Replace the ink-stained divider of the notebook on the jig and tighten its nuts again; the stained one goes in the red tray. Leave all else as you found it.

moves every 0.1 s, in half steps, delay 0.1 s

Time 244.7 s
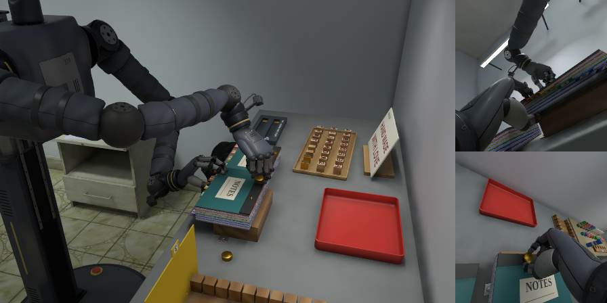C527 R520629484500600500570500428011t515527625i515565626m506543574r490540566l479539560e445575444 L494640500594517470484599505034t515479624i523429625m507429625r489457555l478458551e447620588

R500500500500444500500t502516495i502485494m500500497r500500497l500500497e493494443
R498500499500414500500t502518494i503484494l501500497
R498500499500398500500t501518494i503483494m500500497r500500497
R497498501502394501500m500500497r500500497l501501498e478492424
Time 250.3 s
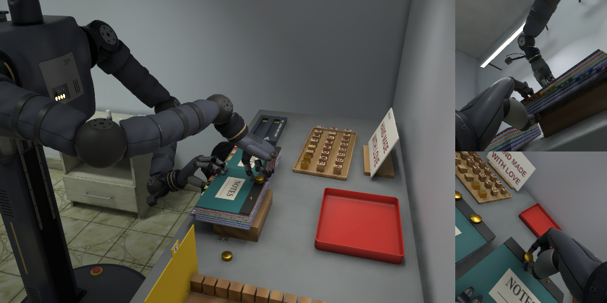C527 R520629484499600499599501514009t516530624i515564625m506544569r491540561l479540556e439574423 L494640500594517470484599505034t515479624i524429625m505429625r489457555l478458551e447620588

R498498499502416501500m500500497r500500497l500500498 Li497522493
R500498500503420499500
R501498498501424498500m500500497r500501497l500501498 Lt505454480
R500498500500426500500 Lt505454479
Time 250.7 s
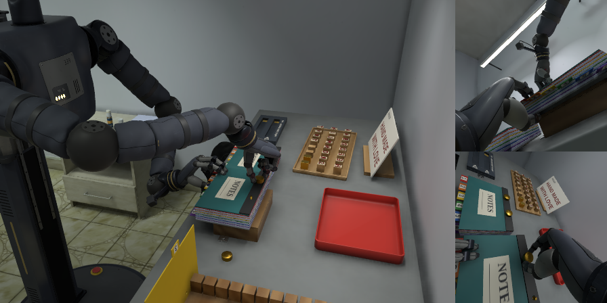C527 R520629484500600500578500562009t516530624i515564625m507544566r491540559l479540554e438575421 L494640500594517470484599505034t515479624i523429625m507429625r489457555l478458551e447620588

R500498500502434501500m500500497l500501498
R500498500502446501500t500515496m500501498r499501499
R498498499500464500500 Lt505453479
R498500499500482500500
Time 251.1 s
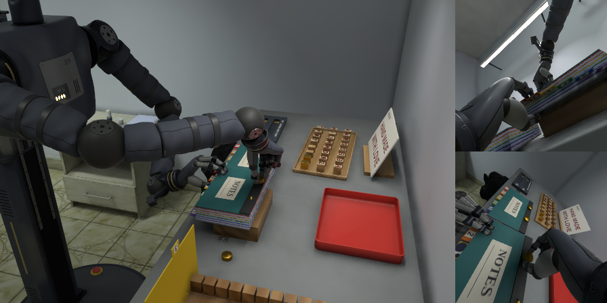C527 R520629484500600500542500591010t516530624i515564625m507545563r490541557l478541552e441577429 L494640500594517470484599505034t515479624i523429625m507429625r489457555l478458551e447620588

Rr500502499l500501499
Lt505454479
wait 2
R498498499
R498496499 Lt505453479
Rt499515495
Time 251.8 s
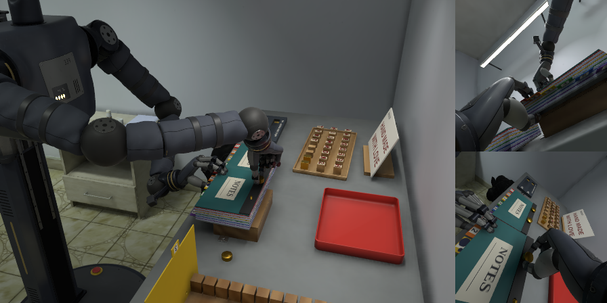C527 R520629484500600500540500592010t516530624i515564625m507545563r490543556l478542551e441577430 L494640500594517470484599505034t515479624i523429625m507429625r489457555l478458551e447620588

R500492500
R500490500 Lt505454479
hold
hold
Lt505453479
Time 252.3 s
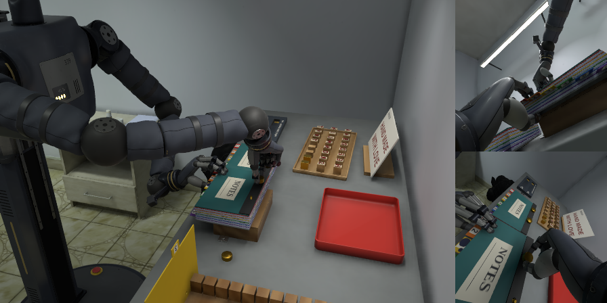C527 R520629484499600500540500592010t515530624i515564625m507545563r490543556l478542551e441577430 L494640500594517470484599505034t515479624i523429625m507429625r489457555l478458551e447620588

hold
hold
Lt505454479
hold
hold
Lt505453479
hold
hold
Lt505454479
hold
hold
Lt505453479
hold
hold
Lt505454479
hold
hold
Lt505453479
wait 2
R497498501 Lt505454479
R497502501t499513496i503485495
R498504499t499506498i501493498
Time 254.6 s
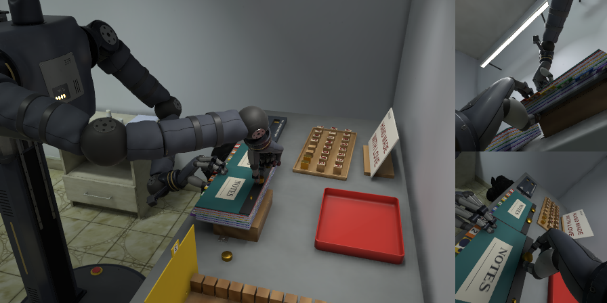C527 R520629484500600500540500592010t515530624i515564625m507545563r490543556l478542551e441577430 L494640500594517470484599505034t515479624i523429625m507429625r489457555l478458551e447620588

R498502499500498500500t501500500i500501500 Lt505453479
Rt501498500i500502500
R498502499500502500500t501497500i500503500
R498502499500526500500t500498500e492494472 Lt505454479
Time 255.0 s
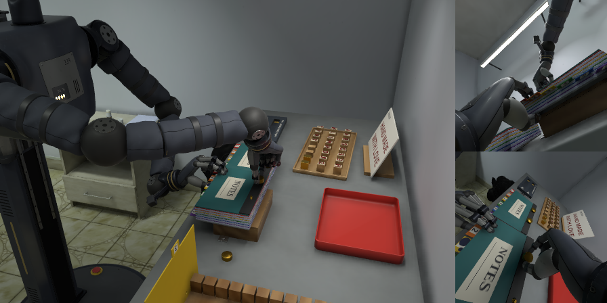C527 R520629484500600500540500592013t516528624i515567625m507545563r490543556l478542551e441577430 L494640500594517470484599505034t515479624i523429625m507429625r489457555l478458551e447620588

R498500499498556499500
R498498499500572500500t500499500m500499503r500499502l500499502
R497498501500574500500m500499505r500498504l500498504
R499500502500574500500e495490484 Lt505453479
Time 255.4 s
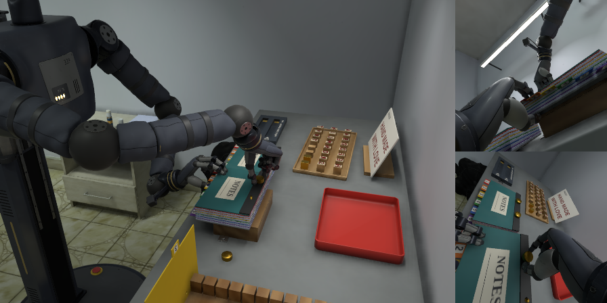C527 R520629483500600499577501563015t516526624i515568625m507544565r490542558l478541552e438574421 L494640500594517470484599505034t515479624i523429625m507429625r489457555l478458551e447620588

R501498504500578500500l500500502
R499500502500582500500m500500502r500500502l501500502
R499498502501586498500m500499504r500501503 Lt505454479
R499498502501596498500m500500505r500500504l500500502
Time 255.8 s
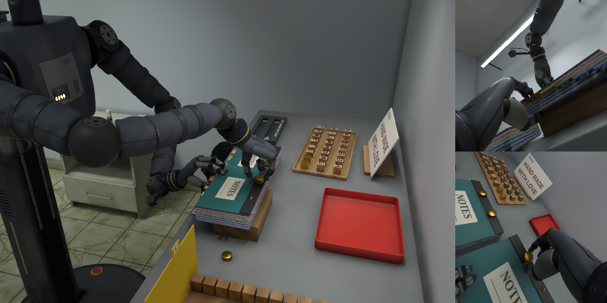C527 R520629483500600500600500509015t516526624i515568625m507544569r490541561l478540555e439574423 L494640500594517470484599505034t515479624i523429625m507429625r489457555l478458551e447620588

R500498500500606500500m500500505r500500503l500500502e527500573
R502500501500610500500m500500502 Lt505453479
R501498503500604500500t500503500i500496500m499500502r500499503l501499503
R497500503499568502500r500499502
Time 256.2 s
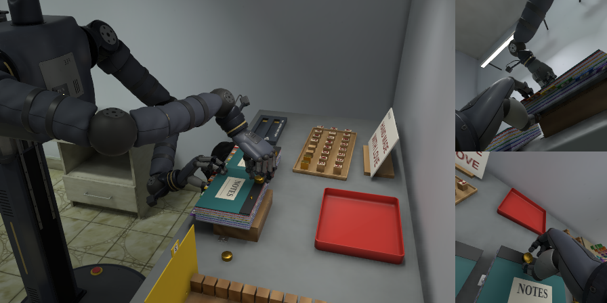C527 R520629484501600501578500437014t516526624i515568625m507543573r490541564l478540558e444575440 L494640500594517470484599505034t515479624i523429625m507429625r489457555l478458551e447620588

R497500501497528501500t500501500i500495500 Lt505454479
R499500497499504502500i500499500
R498500499500490500500t500506499i501494498m500500499r500500499l500500499
R498500499500460500500t500510498i501492498m500500497r500500497l500500497e495494456 Lt505453479
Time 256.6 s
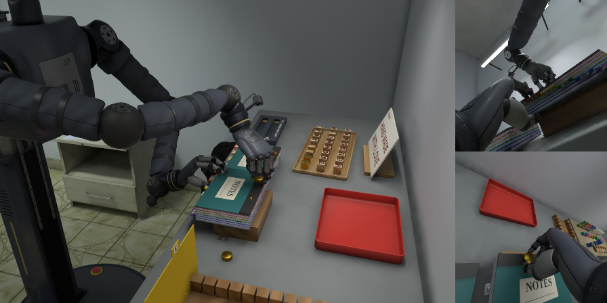C527 R520629484500600500572500430012t516527624i516564625m506543574r490540566l479539559e445575443 L494640500594517470484599505034t515479624i523429625m507429625r489457555l478458551e447620588

R498500499500426500500t500508498i500494498
R498500499500402500500t500508498i501493498m500500497r500500497
R498500499500394500500t500509498i501491498m500500497r500500497l501501498e476494417 Lt505454479
R498498499500398500500t500511497i502489497m500500497l501501498
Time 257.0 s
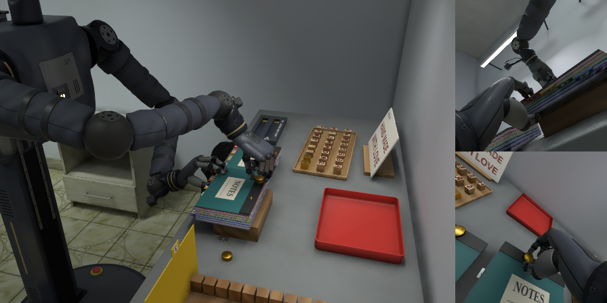C527 R520629484500600500599500488010t516529624i515564625m506544570r490540562l479540556e441574427 L494640500594517470484599505034t515479624i523429625m507429625r489457555l478458551e447620588

R498498499502406501500t500512497i502487497m500500497r500500497l501501498e484486451
R500500500502414501500t499514496i502485495m500500497r500500497l500500498 Lt505453479
R500498500502422501500t499515496i502484495m500500497l500500498
R498500499502426501500m500500497r500501497l500500498
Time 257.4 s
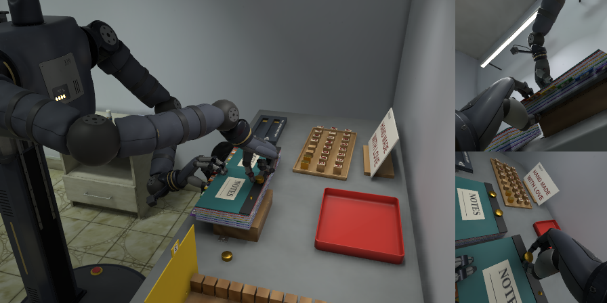C527 R520629484499600499587501550009t517530624i515564625m506544567r491540559l479540553e438572420 L494640500594517470484599505034t515479624i523429625m507429625r489457555l478458551e447620588

R500500500500428500500m500500497l500501498 Lt505454479
R500500500500428500500 Lm499519493
R498500499502438501500
R498500499502452501500m500501499r499501499l500501499
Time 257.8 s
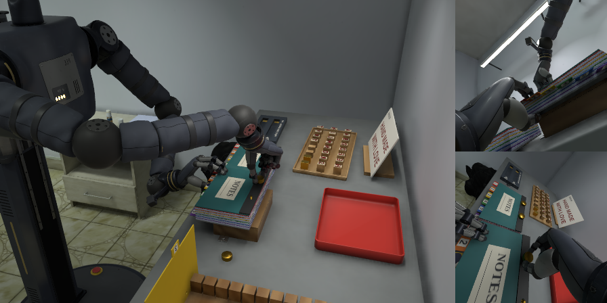C527 R520629484500600499556501583009t517530624i515564625m506544564r491541557l479541552e439575424 L494640500594517470484599505034t515479624i523429625m507429625r489457555l478458551e447620588

R498500499500470500500
hold
Rr500502499
hold
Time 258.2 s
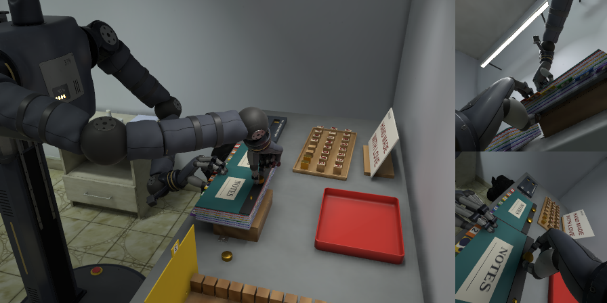C527 R520629484500600500540500592009t516530624i515564625m506545563r490543555l478542551e441576429 L494640500594517470484599505034t515479624i523429625m507429625r489457555l478458551e447620588

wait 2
R500498500
R500496500
R500492500
R498492499
R498492499
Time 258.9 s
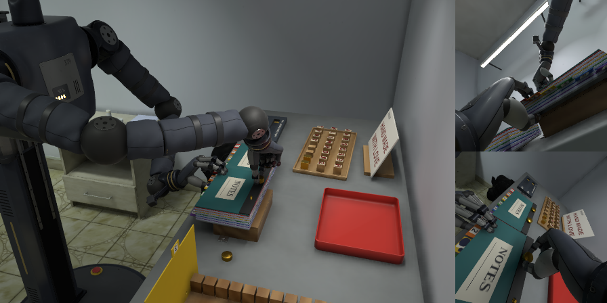C527 R520629484500600499540501592009t516530624i515564625m506545563r490543555l478542551e441576429 L494640500594517470484599505034t515479624i523429625m507429625r489457555l478458551e447620588

hold
Rt498514495i503483494
Lm499520492
hold
hold
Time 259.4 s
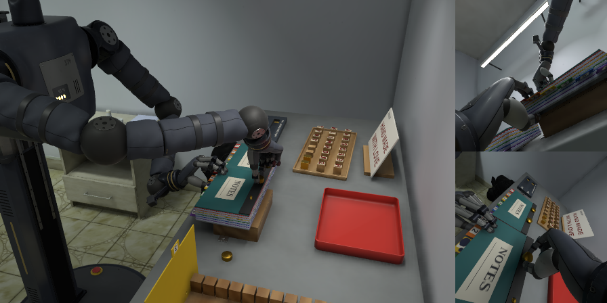C527 R520629484500600500540501592009t515530624i515564625m506545563r490543555l478542551e441576429 L494640500594517470484599505034t515479624i523429625m507429625r489457555l478458551e447620588

hold
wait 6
Rt501514496i503484495
hold
hold
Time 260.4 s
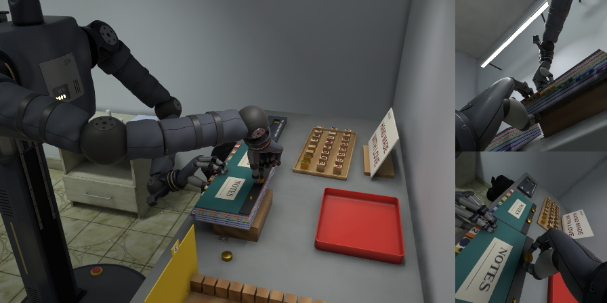C527 R520629484500600500540501592009t515530624i516564625m506545563r490543555l478542551e441576429 L494640500594517470484599505034t515479624i523429625m507429625r489457555l478458551e447620588

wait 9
R497500501t502514496
R497504501t502511497i501488496
R498504499t500504499i500496499
R498502499500498500500t499499500i500501500
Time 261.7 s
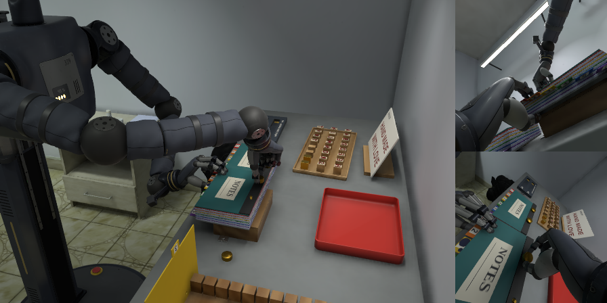C527 R520629484500600500540500592010t515530624i516564625m506545563r490543555l478542551e441576429 L494640500594517470484599505034t515479624i523429625m507429625r489457555l478458551e447620588

R500502500500500500500t499498500i500502500
R500502500500508500500t500497500i501502500e499494491
R498500499500534500500t500498500
R498498499500562500500
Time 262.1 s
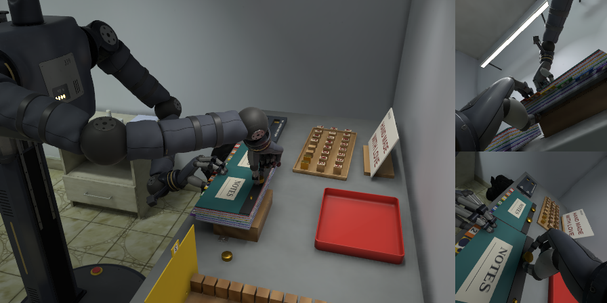C527 R520629484500600500542500591013t515528624i516567625m506545563r490543555l478542551e441576429 L494640500594517470484599505034t515479624i523429625m507429625r489457555l478458551e447620588

R498500499500574500500m500499502r500499502l500499501
R497498501500574500500i499500500m500499503e487494473
R499498504500574500500e488518490
R499500502500582500500r500500501l500500501e495532509
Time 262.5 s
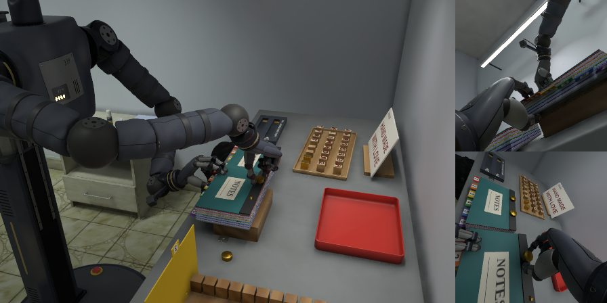C527 R520629484499600500584501555014t515526624i516568626m506544565r490542557l478541552e438575420 L494640500594517470484599505034t515479624i523429625m507429625r489457555l478458551e447620588

R500500500500590500500m500500503r500498503l501499503
R502498501501596498500t500499500m500500504r500499504l501499504
R501498503500604500500m500500504r500499504
R499500502500610500500i499500500m500500504r500500504l500499504e531492583
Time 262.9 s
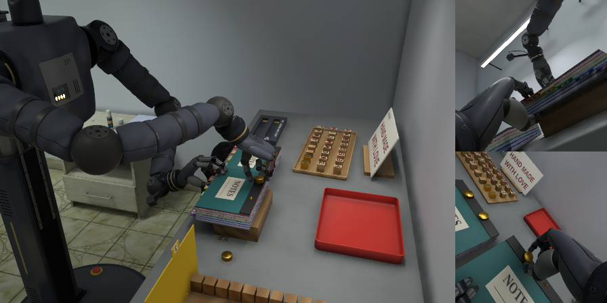C527 R520629483500600500600500500014t515526624i516568626m506543568r490541560l478540554e439578425 L494640500594517470484599505034t515479624i523429625m507429625r489457555l478458551e447620588

R499500502497612501500r500499503e530476597
R500496500497588501500t500503501i499495500m500500504r500499504l500499504
R497498501497544501500i500494500
Rt500504501
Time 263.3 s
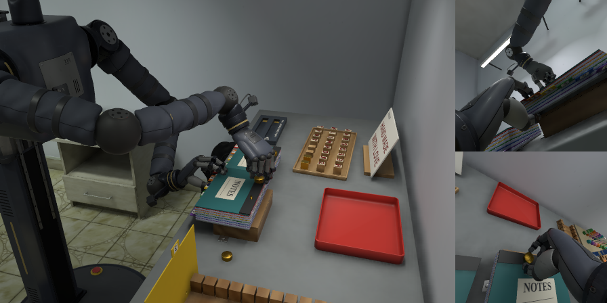C527 R520629484500600501574501432014t515526624i515567626m506543572r490540564l478539558e444576443 L494640500594517470484599504034t515479624i523429625m507429625r489457555l478458551e447620588

Rt500501499
R498500499500478500500t501508498i501492498m500500499r500500499l501500499
R500500500500442500500t501514495i502486495m500500497r500500497l501500497
R498500499500412500500t501518495i503482494e481494412
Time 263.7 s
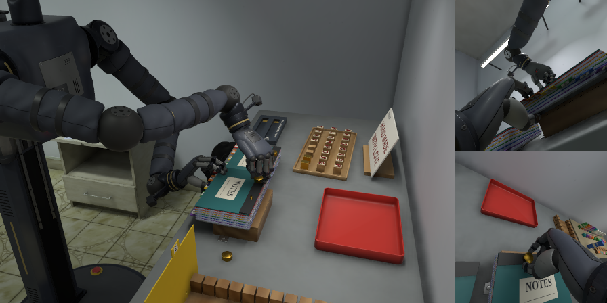C527 R520629484500600500574500433011t515527624i515564626m506543574r490540566l478539560e444576443 L494640500594517470484599504034t515479624i523429625m507429625r489457555l478458551e447620588

R498498499500396500500m500500497r500500497l501500497
R498498499500394500500m500500497r500500497l501500497
R497498501502402501500m500500497r500500497e481488442
R498498499502410501500m500500497r500500497l500500498
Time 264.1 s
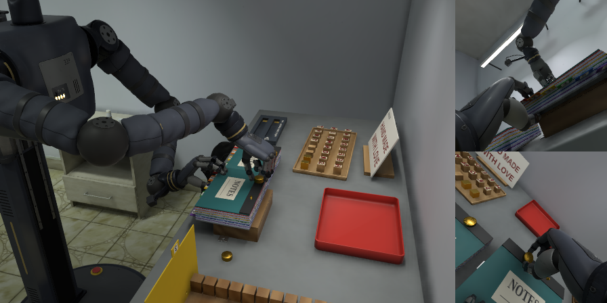C527 R520629484499600499600501497009t516529624i516563626m506543570r490540562l479539556e440576426 L494640500594517470484599505034t515479624i523429625m507429625r489457555l478458551e447620588

R498498499502416501500i502482494m500500497r500500497l500500498
R500498500503422499500
R501498498501426498500i503482494m500500497r500501498l500501498
R500498500500428500500
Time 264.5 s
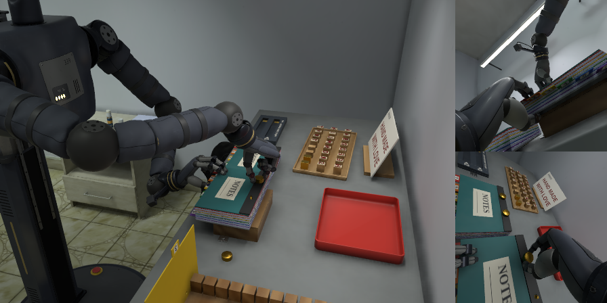C527 R520629484500600500582501557009t516529624i515563626m506544567r491540559l479539553e438575421 L494640500594517470484599505034t515479624i523429625m507429625r489457555l478458551e447620588

R500498500502432501500
R498500499502446501500m500501498r499501499l500501499
R498500499500464500500
R498500499500482500500
